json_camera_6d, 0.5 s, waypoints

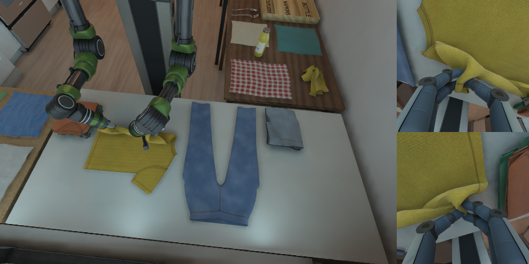R -418 -36 900, -1 12 99, -93 -36 4, 0, tips 0 -6 141, 12 6 144, -12 6 143. L -216 1 853, 1 13 99, -99 17 -1, 0, tips 0 7 143, 12 -8 145, -12 -7 145. Base. Camera 838, 3 -48 -88
{"right": {"position": [-0.418, -0.036, 0.900], "rotation": [-0.363, 0.924, -0.118, -0.932, -0.361, 0.037], "gripper": 0.000, "thumb": [0.000, -0.006, 0.141], "index": [0.012, 0.006, 0.144], "middle": [-0.012, 0.006, 0.143]}, "left": {"position": [-0.216, 0.001, 0.853], "rotation": [0.172, 0.977, -0.128, -0.985, 0.172, -0.008], "gripper": 0.000, "thumb": [0.000, 0.007, 0.143], "index": [0.012, -0.008, 0.145], "middle": [-0.012, -0.007, 0.145]}, "base": [0.000, 0.000, 0.000]}

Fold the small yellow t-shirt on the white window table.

{"right": {"position": [-0.414, -0.067, 0.908], "rotation": [-0.313, 0.923, -0.223, -0.949, -0.310, 0.047], "gripper": 0.000, "thumb": [0.000, 0.014, 0.129], "index": [0.012, -0.011, 0.135], "middle": [-0.012, -0.011, 0.135]}, "left": {"position": [-0.210, -0.065, 0.864], "rotation": [0.129, 0.963, -0.236, -0.992, 0.128, -0.022], "gripper": 0.000, "thumb": [0.000, -0.002, 0.139], "index": [0.012, 0.001, 0.142], "middle": [-0.012, 0.000, 0.141]}, "base": [0.000, 0.000, 0.000]}
